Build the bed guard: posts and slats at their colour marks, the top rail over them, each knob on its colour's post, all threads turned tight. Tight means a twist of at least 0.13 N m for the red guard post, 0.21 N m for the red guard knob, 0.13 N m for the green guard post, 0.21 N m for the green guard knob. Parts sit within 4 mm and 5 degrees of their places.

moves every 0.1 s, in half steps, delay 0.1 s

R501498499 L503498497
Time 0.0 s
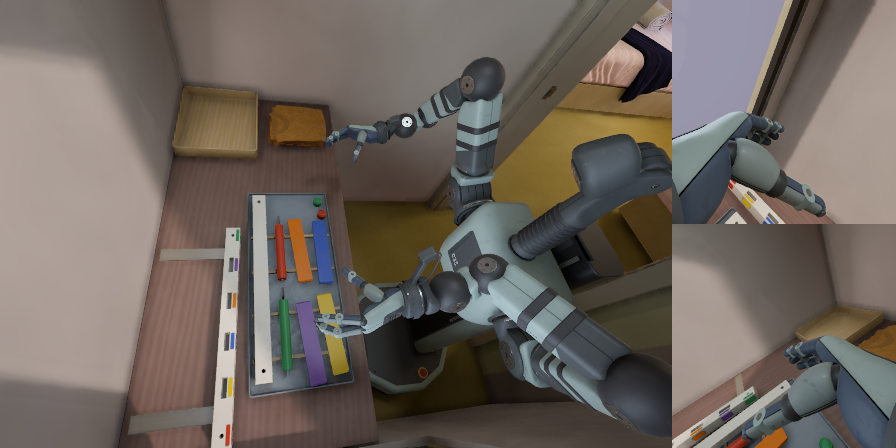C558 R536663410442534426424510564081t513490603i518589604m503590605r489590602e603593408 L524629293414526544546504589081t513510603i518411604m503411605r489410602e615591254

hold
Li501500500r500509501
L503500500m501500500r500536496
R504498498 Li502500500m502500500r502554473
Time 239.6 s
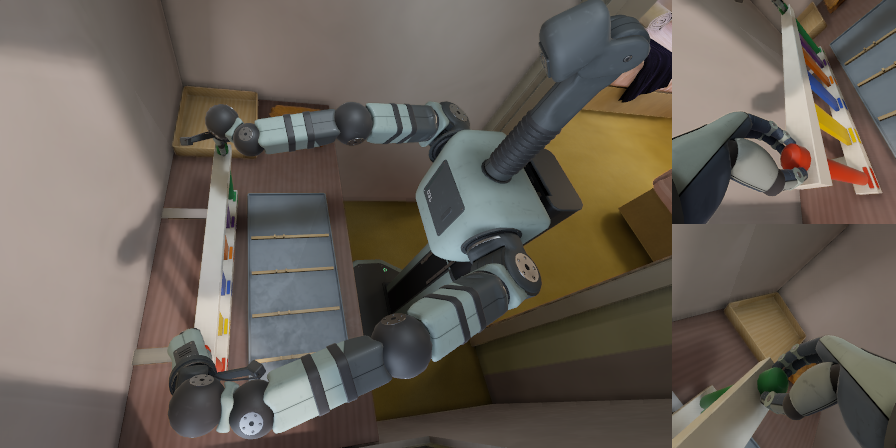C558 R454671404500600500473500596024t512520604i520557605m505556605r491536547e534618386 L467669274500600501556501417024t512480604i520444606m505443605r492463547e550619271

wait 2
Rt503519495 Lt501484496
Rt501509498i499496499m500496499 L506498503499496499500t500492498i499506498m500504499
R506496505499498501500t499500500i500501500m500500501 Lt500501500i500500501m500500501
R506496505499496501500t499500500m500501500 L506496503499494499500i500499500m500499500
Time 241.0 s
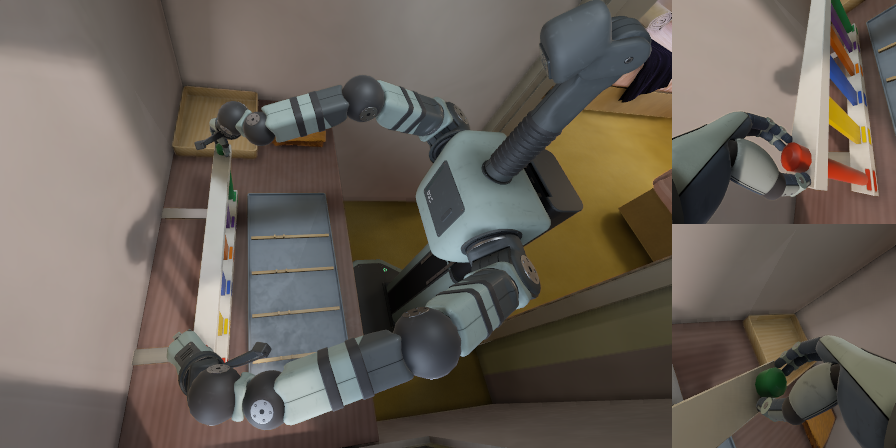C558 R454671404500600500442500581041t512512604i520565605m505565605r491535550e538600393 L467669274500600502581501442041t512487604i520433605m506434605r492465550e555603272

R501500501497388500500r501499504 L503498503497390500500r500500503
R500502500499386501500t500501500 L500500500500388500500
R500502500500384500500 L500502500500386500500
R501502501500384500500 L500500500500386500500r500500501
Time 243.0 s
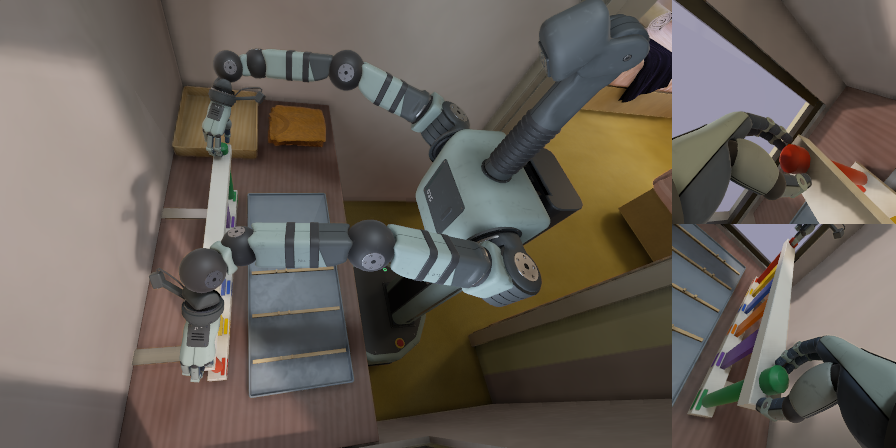C558 R454670404500600498469498405041t512512605i520566605m505566605r492534555e532616432 L467670275500600501502499600041t512487604i520434605m506433605r492466556e541620313

R507498493
L507498498
hold
hold
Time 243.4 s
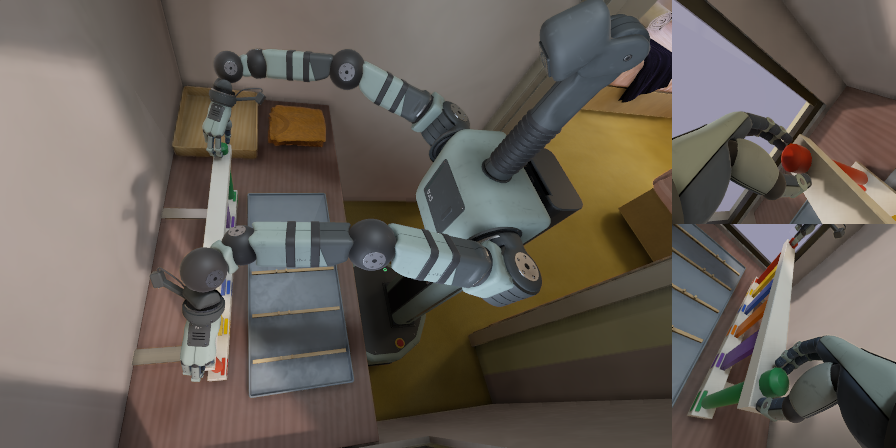C558 R454670404500600498469498405041t512512605i520566605m505566605r492534555e532615432 L468670275500600501502499600041t512487604i520434605m506433605r492466556e541620313

Rt500503500i500497500m500497500 Lt500497500i500502500m500502500
Rt500505500i500495500m500495500 Lt500495500i500505500m500504500
Ri500495500m500495500 Lm500504500
Rt500505500i500494500m500495500 Lt500496500i500505500m500504500
Rt500505500i500494500m500495500 Lt500496500i500504500m500504500
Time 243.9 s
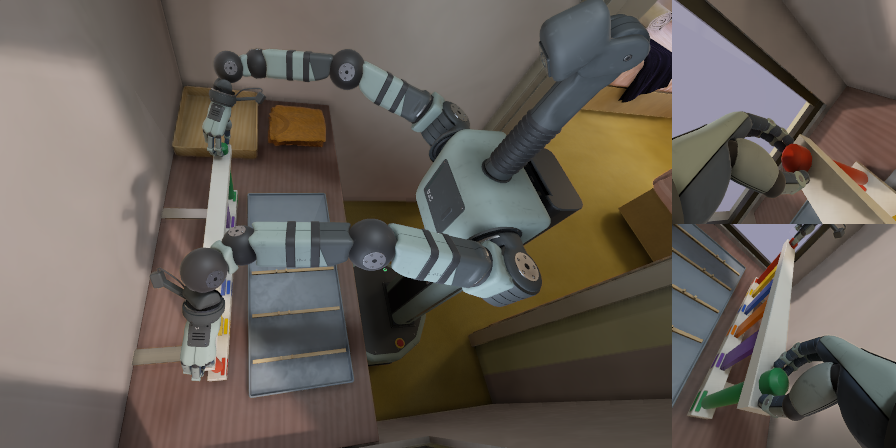C558 R454670404500600498469498405032t512517605i520561605m505561605r492534555e532615432 L468670275500600501502499600033t512483604i520438605m506437605r492466556e541620313

Ri500494500m500495500 Li500504500m500504500
Rt500505500i499500500m500500499 Lt500501500i500502500m500504500
Rt501507498i499495498m500496498 Li500499500m500504500
Rt502517495i499491497m500491497r500500498 Lt501500500i500501500m500499500
Rt503525490i498485495m500486495 Lt501490498i500505499m500503499r500500499
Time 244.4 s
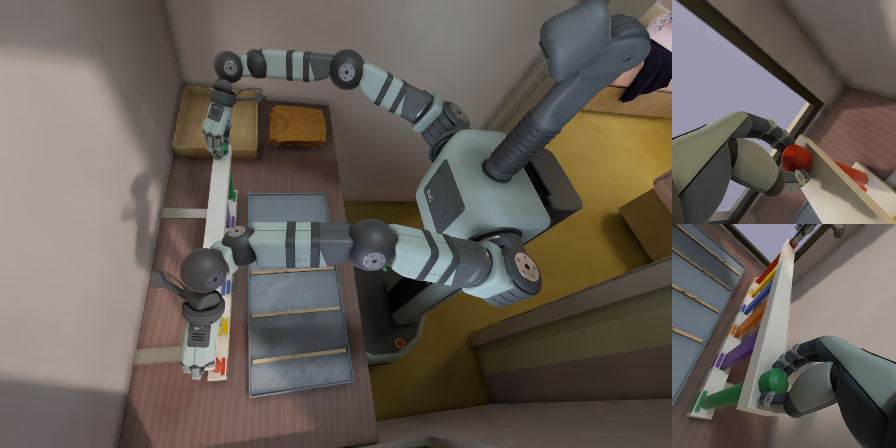C558 R454670403500600498469498405026t513520605i520558606m505560605r492534555e532615432 L468670275500600501502499600029t512483604i520441605m506442605r492466556e541620313

Rt502525491r500500498 Lt502483496i499508498m499506497r500500497
Rt502525491i498486496m499486495r500500498 Lt501486497m500506498
Rr500500498 Lt501485497i499508498m500507498
Rr500500498 Lt502482496i499509498m500508498r500500498
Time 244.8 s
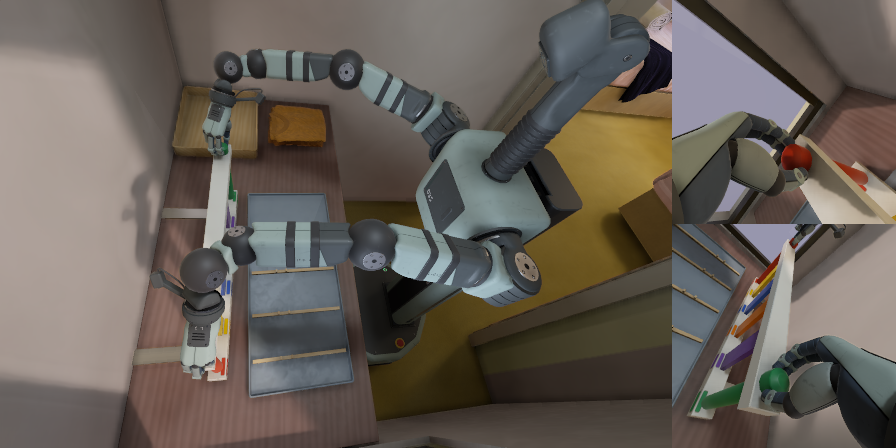C558 R454670403500600498469498405023t513522604i520556605m505558605r492534552e532615432 L468670275500600501502499600026t512480604i520442605m505442604r492466553e541620313

Rr500500498 Lt502482495r500500498
L506498500t502481494i499511497m499509497r500500498
Rm500487495r500500498 Lt502481495r500500498
hold
R504496498500504500500r500500498 L507498498501504501500m500509497r500500498
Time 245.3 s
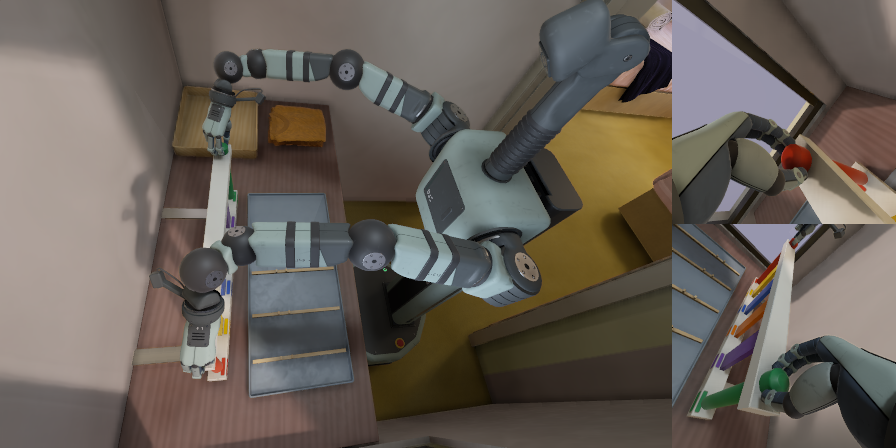C558 R454670403500600498469498405023t513522604i520556605m505558605r492534550e532615432 L468670275500600501502499600025t512480604i520442605m505442605r492466550e541620313

R504496498500514500500 L507498498501514501500
R504496498500526500500 L507498498499526501500
R504496498501540501500r499501499 L507498498499540501500t502480494r500499499
R504496498501550501500 L507500498500548500500
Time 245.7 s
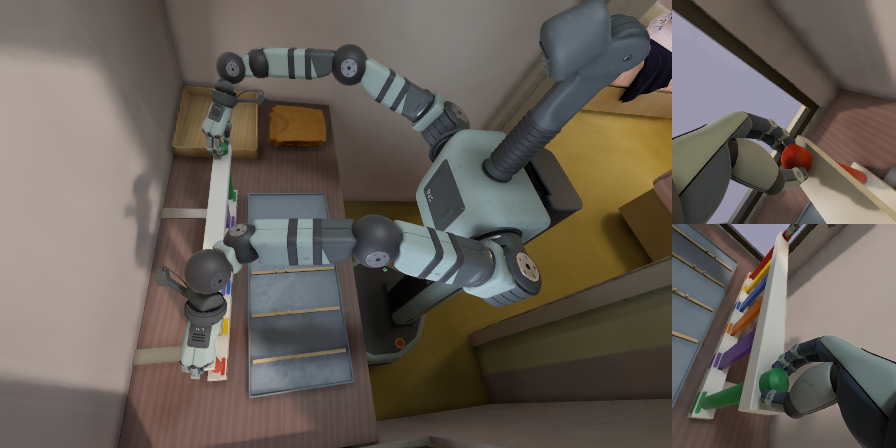C558 R454670403500600498460498408023t513522604i521556605m506558605r492534548e533611432 L468670275500600501511499599025t512480604i520442605m505443605r492466549e542614313

R506496500500554500500 L507500498500552500500
R506496500500554500500 L504498498500554500500t502478493i498512497m500510496r500499499
R504496501500554500500 L504498498500554500500t502475491i498514496m500511495
R504496501501554499500 L506498500500554500500m500512495
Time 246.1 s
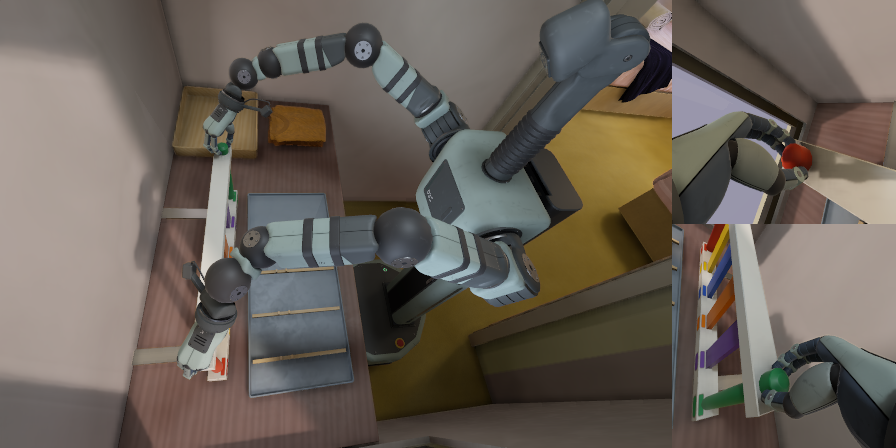C558 R454670403499600498430498429023t513522604i521556605m506558605r491535547e538597431 L468669275500600501546499589025t513480604i520442605m505443605r492465548e547598305

R504496501501554499500 L506498500500554500500t502475491
R504496501501546501500 L504498501501544501500
R504496501501526501500 L504498501500524503500
L504498501499508501500
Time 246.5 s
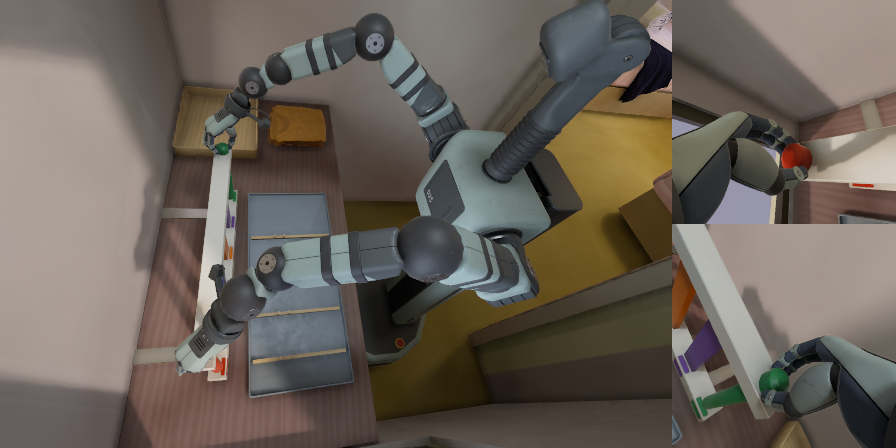C558 R454670403499600499409499459023t513522604i521556605m506558605r491535547e542590426 L468669275500600501575499566024t513479604i521442605m505443605r492464547e553590297

hold
hold
hold
hold
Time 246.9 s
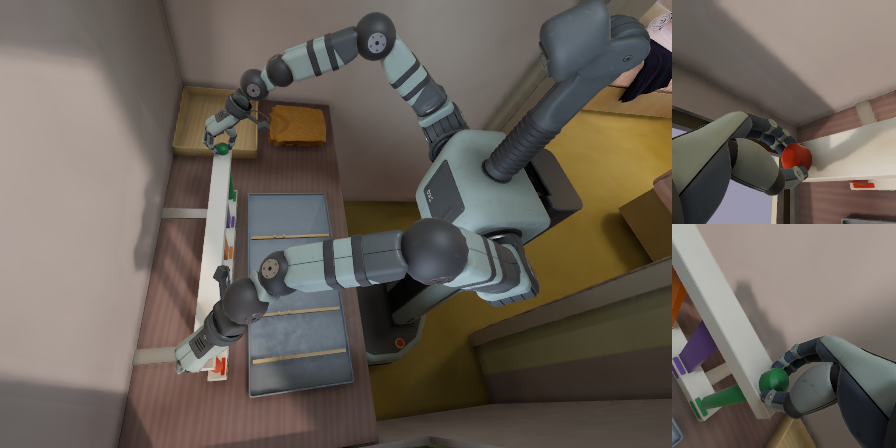C558 R454670403499600499407499462023t513522604i521556605m506558605r491535547e542590425 L468669275500600500578500563024t513479604i521442605m505443605r492464547e553590297

L502500504
L499500504
hold
hold
R503496503500510500500 L503498503500512500500
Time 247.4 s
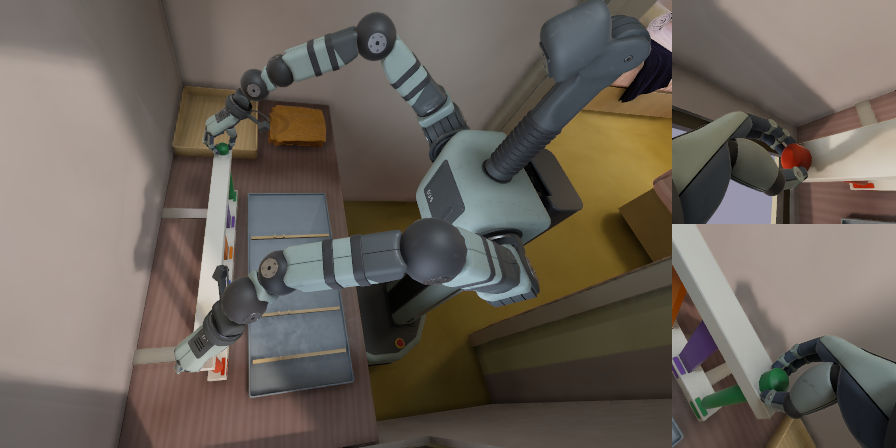C558 R454670403499600499407499462023t513522604i521556605m506558605r491535547e542590425 L467669275500600500578500563024t513479604i521442605m505443605r492464547e553590297

R503496503499522499500 L503498503500524500500
R504496501499538499500 L501500501500538500500
R504496501500548500500 L501500501500548500500
R504496501501552499500 L503498503501552501500
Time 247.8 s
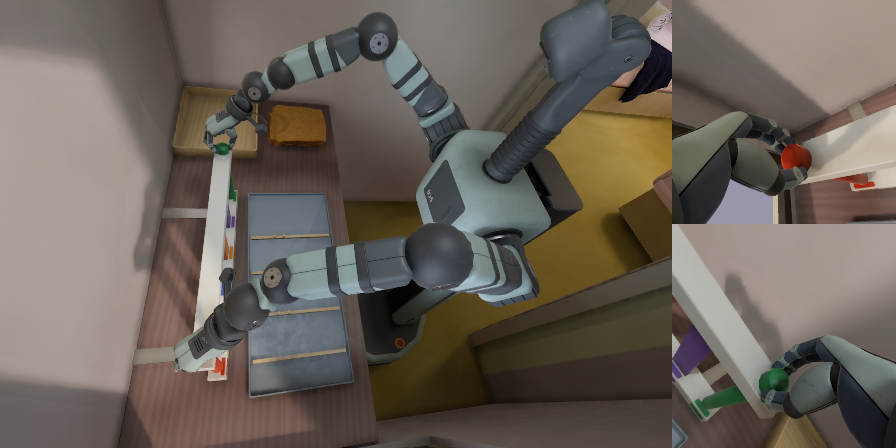C558 R454670403499600499403499477023t513522604i521556605m506558605r491535547e542588423 L467669275500600500586500550024t512479604i521442605m505443605r492464547e554589294

R504496501501552499500 L503498503501552501500
R503496503500554500500 L503500503500554500500
R503496503500554500500 L503500503500554500500
R503498503500554500500 L503500503500554500500
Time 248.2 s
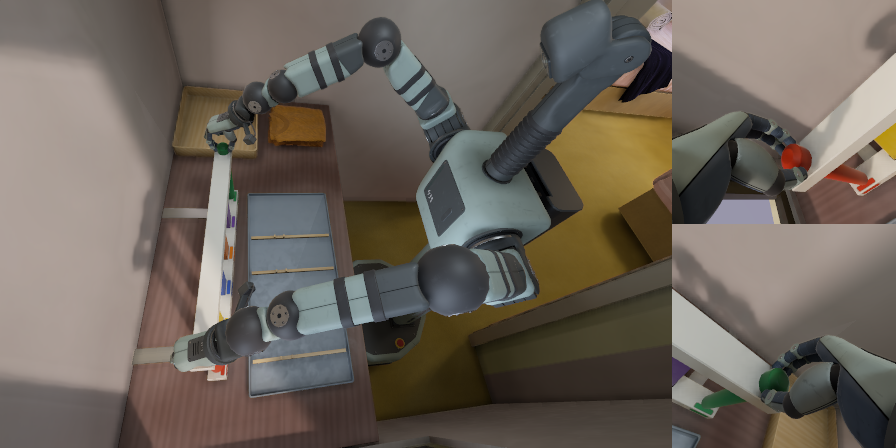C558 R454670403499600499401499514023t513522604i521556605m506558605r491535547e542587414 L467669275500600501599500514024t512480604i521442605m505443605r492464547e557589286

R504498501500550500500 L503498503500550500500
R506496503500532500500 L503498503499532501500
hold
Li497514495m500511496
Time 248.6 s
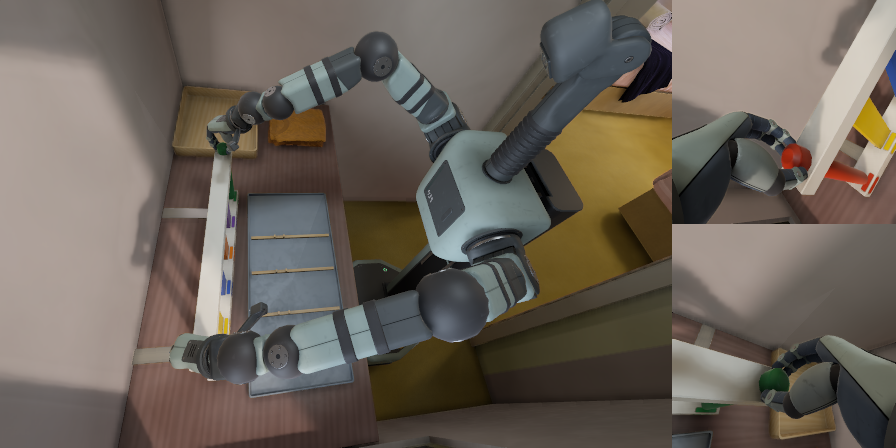C558 R454671403499600499411499546023t513522604i521556605m506558605r491535547e541590406 L467669275500600500598500481024t513480604i521443605m505443604r492464547e557592280

hold
R504496504499500499500 L503498503501500501500
R504496504499510499500 L503498503501508501500
R504496504500520500500 L503498503500520500500
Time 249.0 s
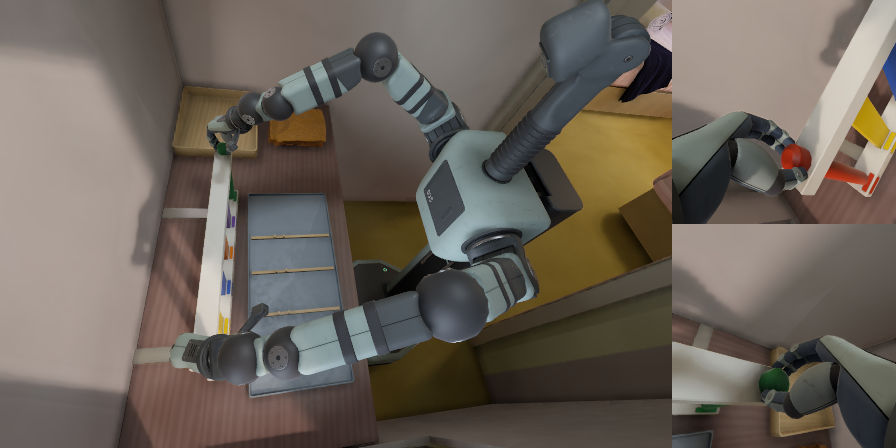C558 R454671403499600499411499546023t513522604i521556605m506558605r491535547e541590406 L467669275500600500598500480024t512480604i519443605m505443604r492464547e557592279

R503498503501532499500 L502498504500534500500
R504498504501540499500 L502498504500544500500
R504496504500546500500 L502498504500546500500
R504498504499548499500 L503498506500548500500
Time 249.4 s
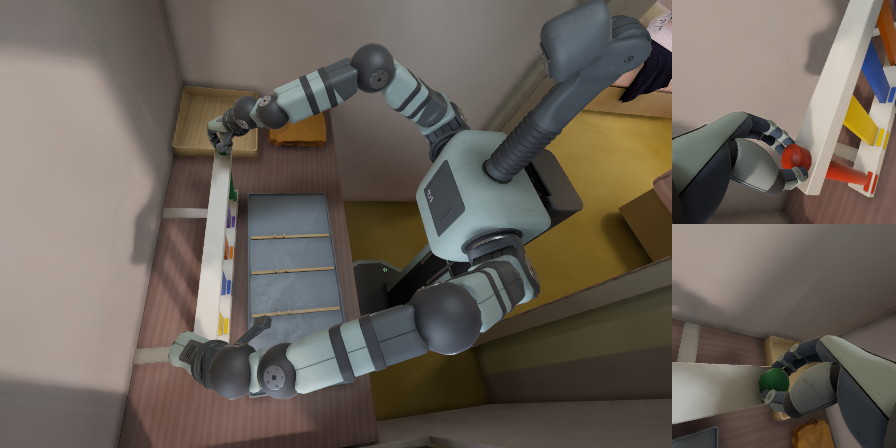C558 R454671403499600500423500564023t513522604i521556605m506558605r491535547e539594401 L467669275500600501592500460025t513480604i519443605m505444604r492464547e556597276

R506498505499550499500 L503498506501548501500t500474491i499514496m500510497
R505498507500550500500 L505498507501548501500
R505498507500550500500 L505498507499548501500
R506498505500546500500 L503498506499546501500
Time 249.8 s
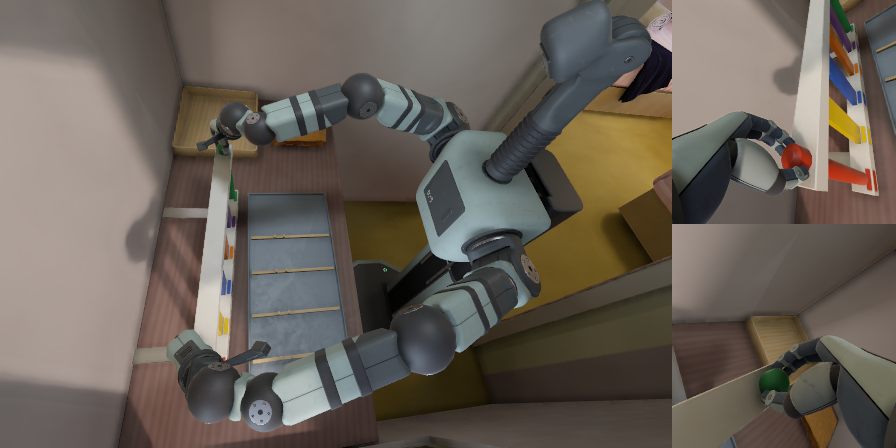C558 R454671403500600500451500587023t512522604i521556605m506558605r491535547e536606391 L467669274500600501572501431024t514480604i520443605m505444605r492464547e552609272

R507498504500528500500t505526490i498488496r500501499 L506498505500528500500
L509498505501510501500t496473490m501508497
R509496505t508526490 L509496505
R509498503 L509496505500498500500
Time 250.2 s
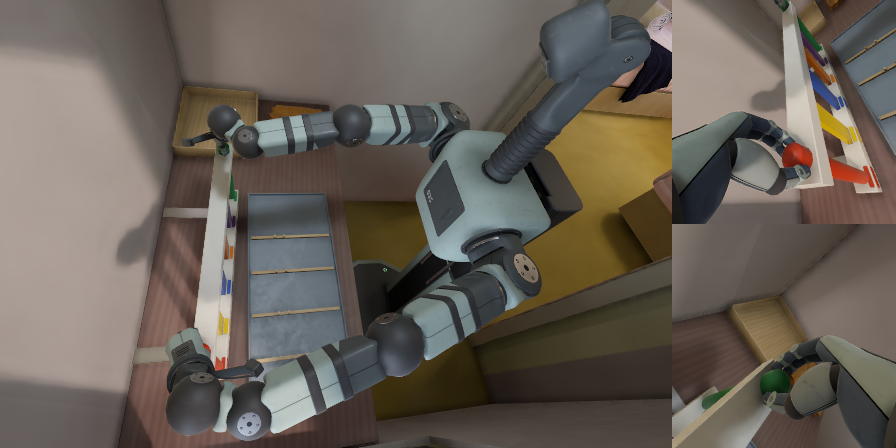C558 R454671404500600500470500595022t509522604i521555605m506558605r491536547e534619387 L467669274500600501557500418024t517480604i520443605m505445605r492464547e549623272

Lt495474491
hold
hold
R507498504
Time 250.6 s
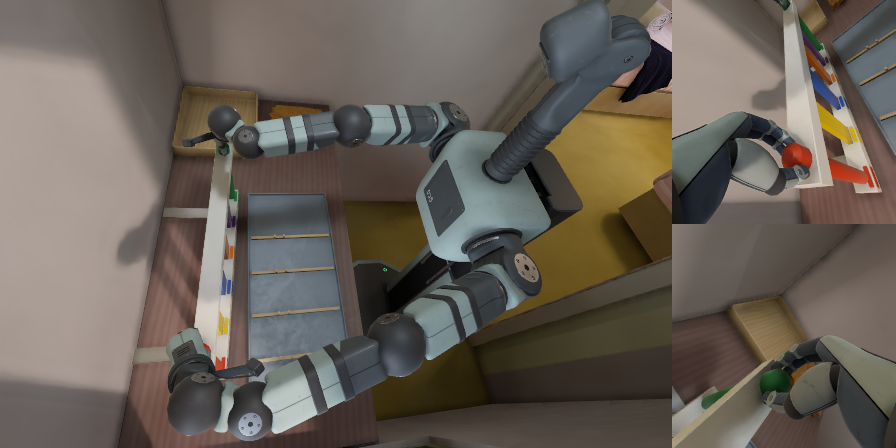C558 R454671403500600500470500595022t510522604i521555605m506558605r491536546e534619387 L467669274500600501558500418024t515480604i520443605m506444605r492464547e549622272

R507498504499502501500t509534484i496484494m498482492 L509496505500504500500t497466485i498519494m499513494
R509498505499508501500t510536482i496482494m498480492 L509496505500508500500t498463483i498520493m499514494
R509498505500514500500t510537481i497482493m499480491 L507496507499514501500t498461481i497522492m499517493
R509498505499518499500m500481492 L507496504499518501500i496522492
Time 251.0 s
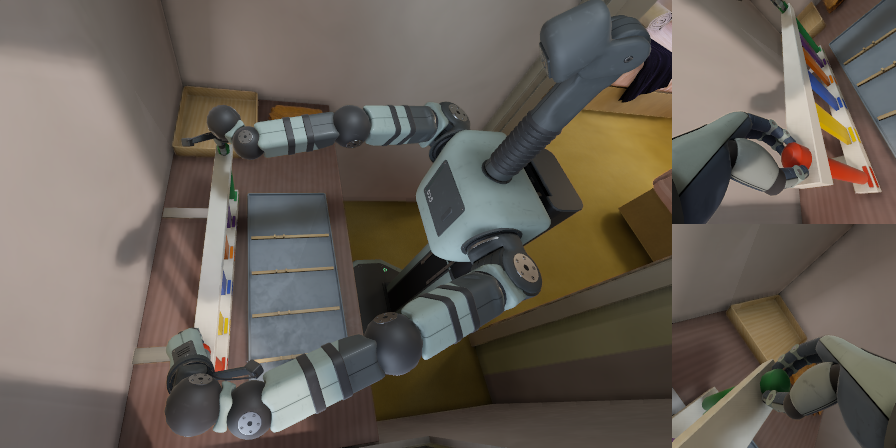C558 R454671403499600500473500596022t512522604i520555605m504558605r491536546e534620387 L467670274500600501555500416023t515479604i521443605m505445605r492464547e548624273

R509498505497522500500 L509496505499518501500
R506498505497524500500 L510496507
R506498505499524501500 L510496507500506500500
R509496505500516500500
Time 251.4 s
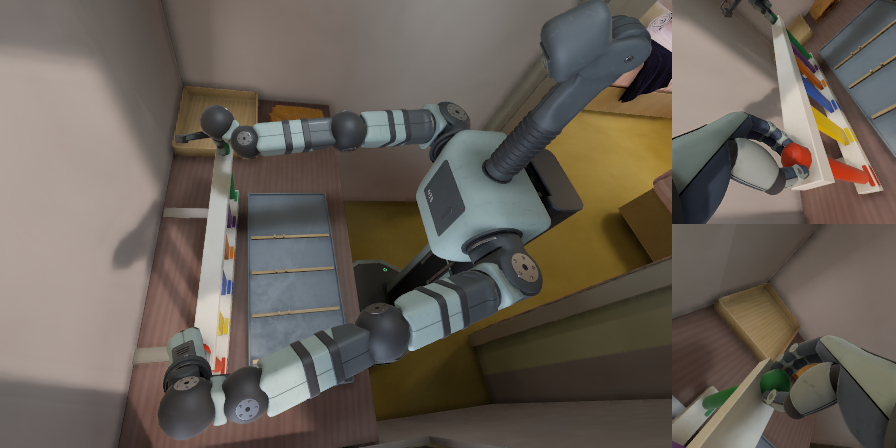C558 R454672403500600499487501599021t511522604i522554605m504558605r491536546e532625388 L467670274500600501547501412023t515479604i518443605m505445605r492464547e546629278

hold
Lt497461481m500517492
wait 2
Rt511537480i496482493
R507496507 Lt496461481
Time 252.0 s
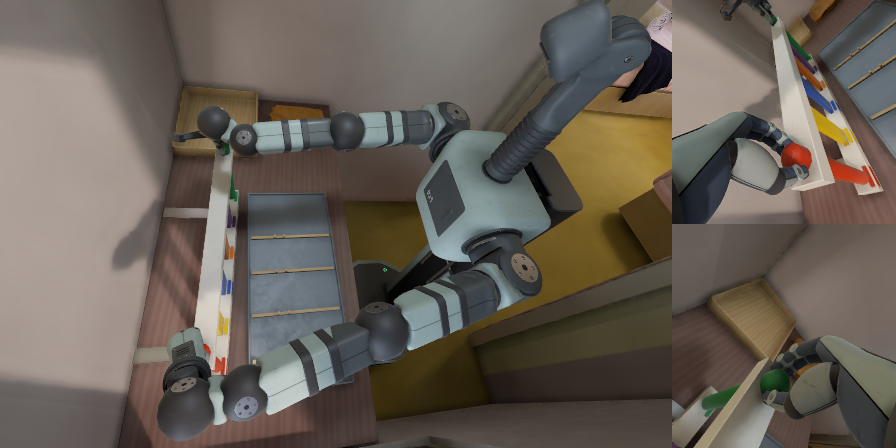C558 R454672404500600500491500600021t510522604i522554605m504558605r491536546e532627390 L467670274500600501547501412023t515479604i517443605m505445605r492464547e545629278

R509496511
R510496512
hold
Lt495461481
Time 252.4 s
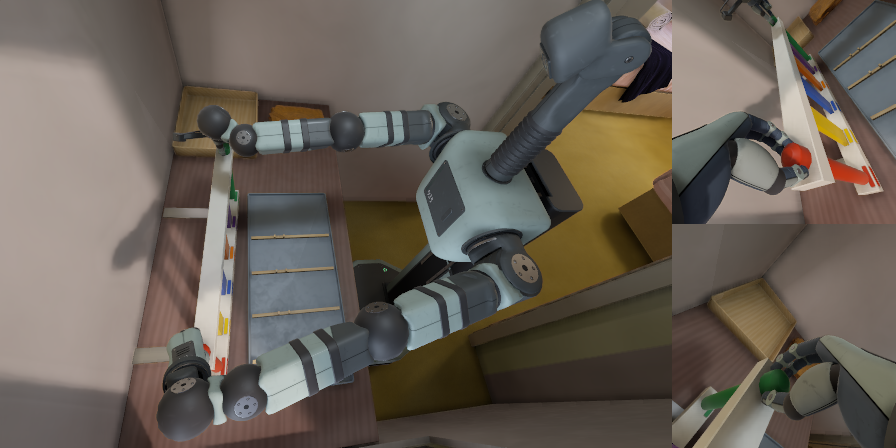C558 R455672404500600500491500600022t511521604i522553605m504557605r491536546e532627389 L467670274500600501546501411023t514479604i517443605m505445605r492464547e545629279

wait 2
R509498505500500500500 L510498507500500500500
hold
Lt495461480i500522492
hold
R507498507497500500500t507525491i497489496m500489496 L509496505497500500500t497475491i499513496m500511496e501492493
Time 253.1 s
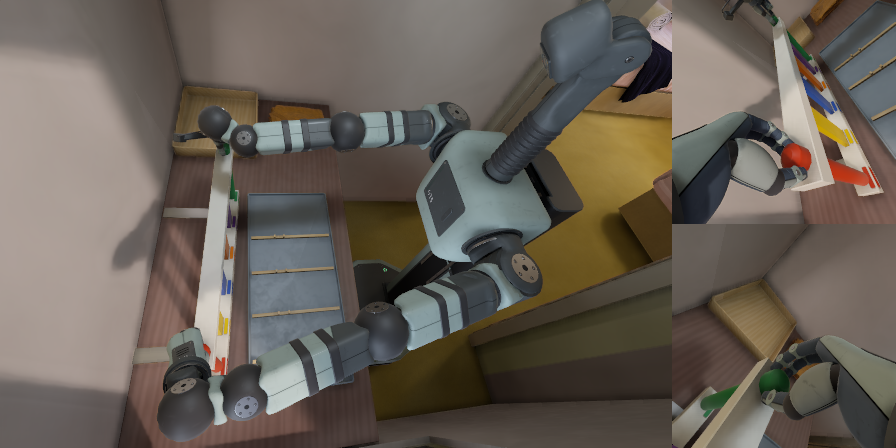C558 R455672404500600500490500600022t512521604i522553605m504557605r491536546e532626389 L467670274500600502547502412022t512479604i519443605m505445605r492464547e545629279

R507496510496494502500t501504499i499498499m500498499 L507494507497494500500t503496500i498502500m499502500e511472480
R510496512499486501500t500499500i500501500m500501500 L510494507497490500500t508502501i496498500m499499500e517462470
R510496510499480501500 L512494505499488501500t506501500i498498500m499498500e517466472
R509496505500478500500t500502499i501501500m500502500 L512494505500486500500t505500500i498498500m500498500
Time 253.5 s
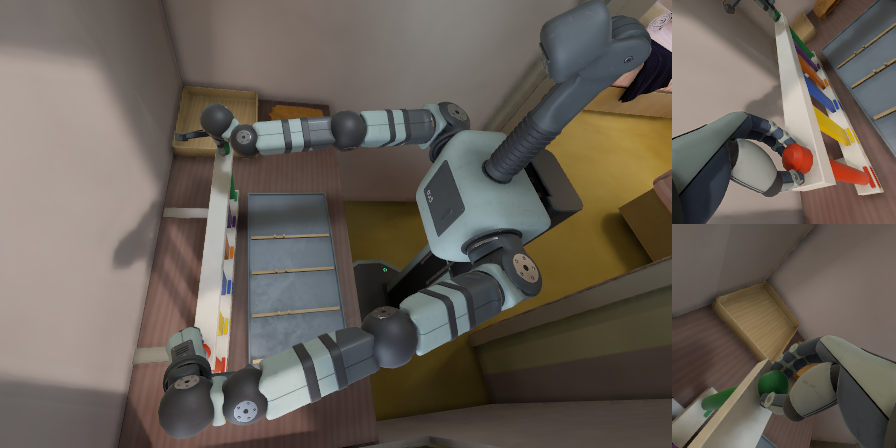C558 R455671404500600499485501599026t512517604i521554605m504557605r491536546e533624388 L467670274500600501550501414024t508481604i520443606m505446605r492464547e548623275

R509498505500478500500t500502499i500502500m500502500 L510494507500486500500t503500500i499499500m500498500
R510498507500482500500t499499499i500504500m500504500 L509494508500480500500t503503500i499496500m500495500
Rt499496500i499508501m500508501r500499504 L507496507500464500500t503506500i500492500m500492500r500501503
R509498505500496500500t499495500i499509501m501508501 L506496505500442500500t503507500i501492500m501492500r500502505
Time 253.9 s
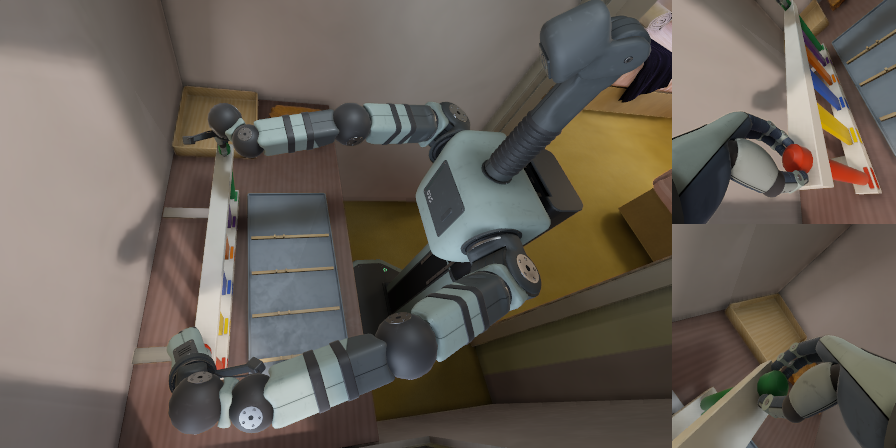C558 R455671405500600499471501596030t513516604i522556605m504559605r491536546e534618388 L467669275500600501560501420030t511483605i518440605m504442605r492464547e551615271

Rm501505500r500500505 L504498504500418500500t501504500i502495500r500502506
Rt500499500i499504500r500499505 L506498503499408501500t499500500i502499500r500501505
Rm501500500 L504498501499418501500i501501500
Rt501501500r501499503 L503498500499438501500r500500502
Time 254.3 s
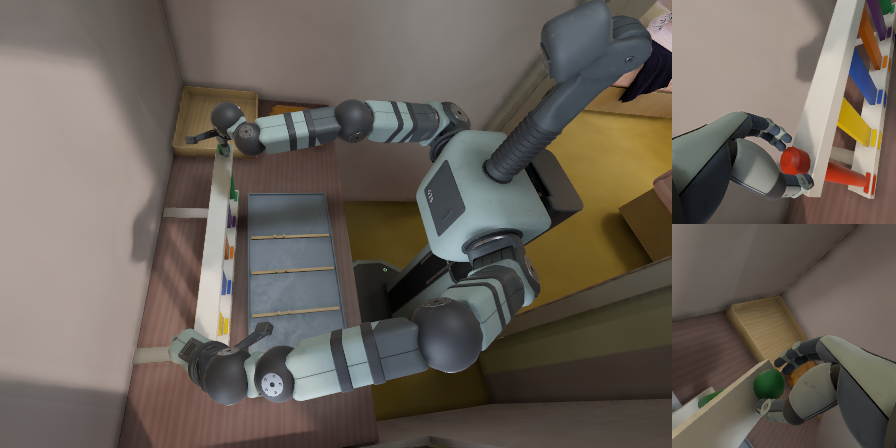C558 R455671405500600499469500595042t512511604i521565606m505567605r491535552e534617388 L468669275500600501592500461043t513489605i519433606m505434605r492466553e558597273

L501500501500468500500
R504498501r500499501 L501498501500490500500
hold
hold
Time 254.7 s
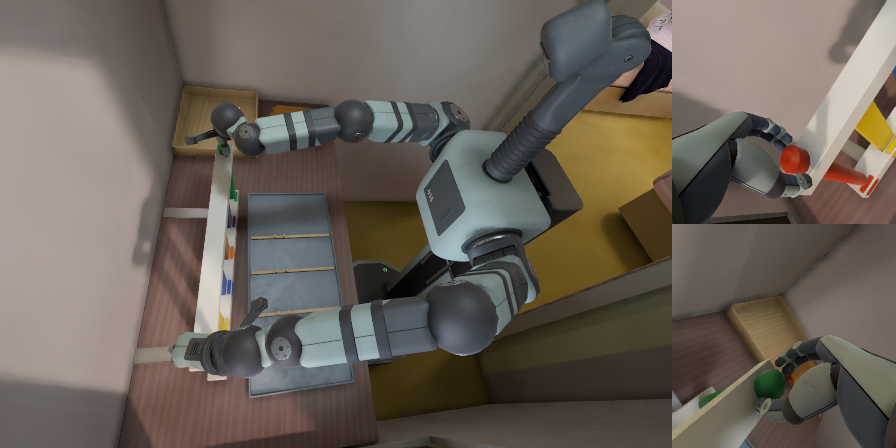C558 R455671405500600499469501595042t513512604i520566605m506567605r492534555e534617388 L468669275500600501599501489041t513488605i519434606m505434605r492466555e559592276

hold
hold
R503502503 L502498504
hold
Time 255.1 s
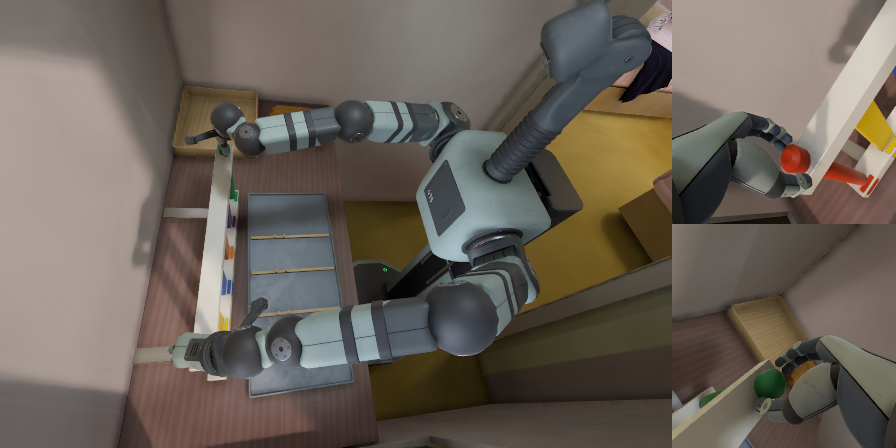C558 R455671405500600499469501595042t513512604i520566605m506566605r491533555e534617388 L468669275499600501599501488041t513488605i519434606m505434605r492466555e559592276

R504502501 L502498504
hold
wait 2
Lt500496500i500504500m500504500
L501500501t500495500i500505500m500505500
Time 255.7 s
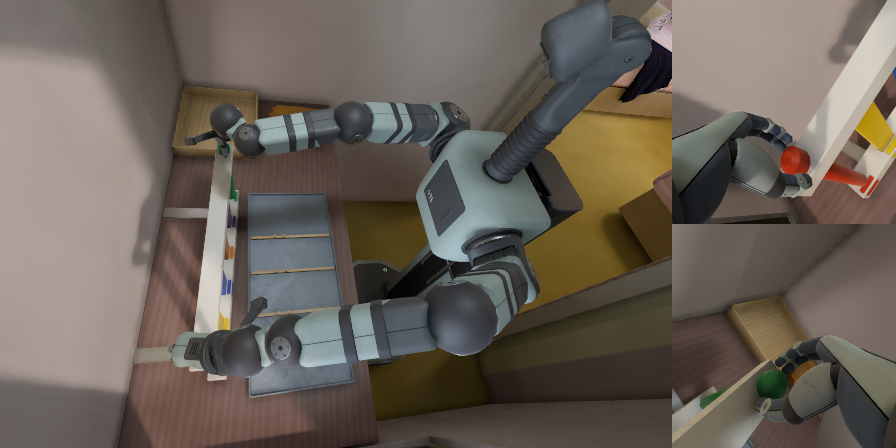C558 R455671404500600499469501595042t513512604i520566605m506566605r491533555e534618387 L467669275500600501599501488041t513487605i519434606m505434605r492466555e559592276

Lt500495500i500505500m500505500
Lt500495500i500506500m500505500
Lt500496500i500506500m500505500
Lt500499500i500506500m500505500
